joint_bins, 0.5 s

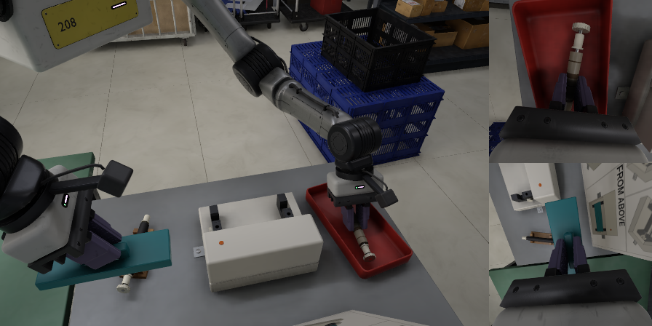R joints 18 50 -7 127 -112 98 -6, 432 -317 227, 30 30 -91, 71 -71 0, 13. L joints 42 5 -36 62 32 -73 -24, 655 64 25, 29 -25 -92, -77 -63 -7, 16. Torso joints 383. Base. Camera 713 -423 583, -41 62 -67, 84 55 -1

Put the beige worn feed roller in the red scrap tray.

128 128 128 128 128 128 128 1 128 128 128 128 128 128 128 82 128 128 128 128
